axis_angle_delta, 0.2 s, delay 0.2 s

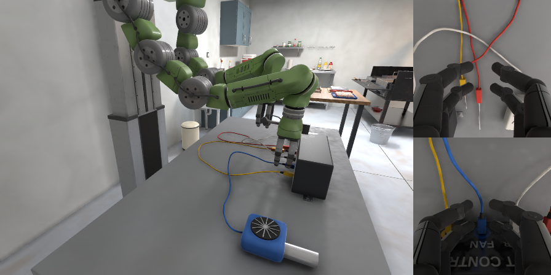R 575 -110 54, -5 0 -100, -2 100 0, 22, tips 18 -20 147, 18 18 146, -18 20 146, -18 -20 146. L 465 123 100, -3 0 -100, 1 100 0, 25, tips 18 21 147, 18 -20 147, -18 -21 147, -18 21 147. Base. Camera 602 -767 378, -39 84 -37, 91 42 0

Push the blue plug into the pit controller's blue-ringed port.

right position: -2.7 0.0 3.4; gripper: 2.6; thumb: 0.0 -0.1 0.0; index: 0.0 0.4 0.1; middle: 0.0 0.2 0.1; ring: 0.0 -0.1 0.1
left position: 0.0 0.0 0.0; rotation: 0.81 -0.59 -0.02 0.1; gripper: 2.6; thumb: 0.0 0.0 0.0; index: 0.0 0.0 0.0; middle: 0.0 0.0 0.0; ring: 0.0 0.0 0.0
